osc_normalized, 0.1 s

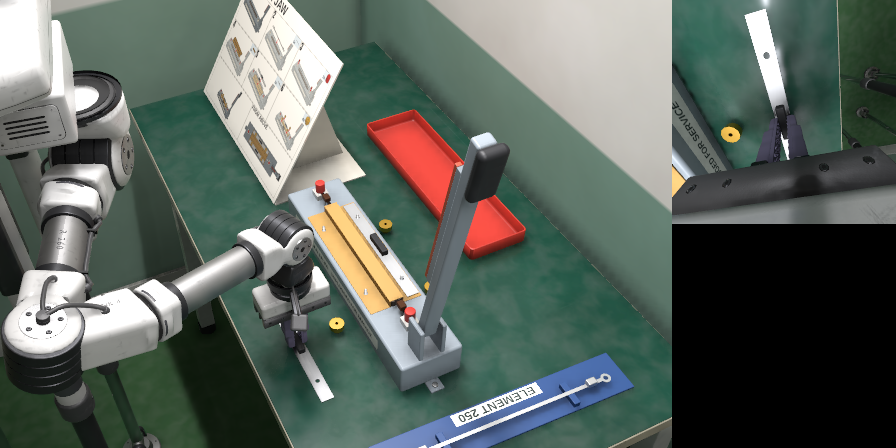R 488 -197 19, 0 0 -100, -99 -16 0, 11. Base. Camera 359 -1028 1055, 17 71 -69, 96 -27 -3

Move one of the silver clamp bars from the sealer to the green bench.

[0.000, 0.000, 0.000, 0.000, 0.000, 0.000, 0.53, 0.000, 0.000, 0.000]
